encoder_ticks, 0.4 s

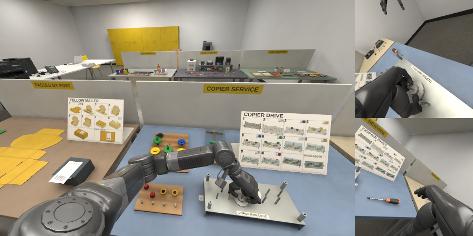R joints -31 63 45 131 57 -52 22, 406 -413 221, 42 2 -91, 91 4 42, 96, tips 15 -12 123, 21 106 124, 4 106 125, -13 107 122, -28 104 102. L joints 51 29 -55 98 72 -71 -28, 445 34 56, 0 0 -100, -17 98 0, 15, tips 17 -26 107, 17 -68 108, 6 -43 74, -10 -40 66, -21 -39 59. Torso joints 295. Base. Head 38 30. Camera 82 54 609, 66 53 -52, 62 -79 -2
1698,2762,2556,3538,2695,1456,2299,96,15,-12,123,21,106,124,4,106,125,-13,107,122,-28,104,102,2625,2376,1424,3159,2866,1240,1733,15,17,-26,107,17,-68,108,6,-43,74,-10,-40,66,-21,-39,59,295,0,0,2048,2480,2388

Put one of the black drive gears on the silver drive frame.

1698,2762,2556,3538,2695,1456,2299,96,15,-12,123,21,106,124,4,106,125,-13,107,122,-28,104,102,2641,2378,1432,3171,2876,1221,1747,15,17,-26,107,17,-69,108,6,-44,74,-10,-40,65,-21,-39,60,295,0,0,2048,2480,2389
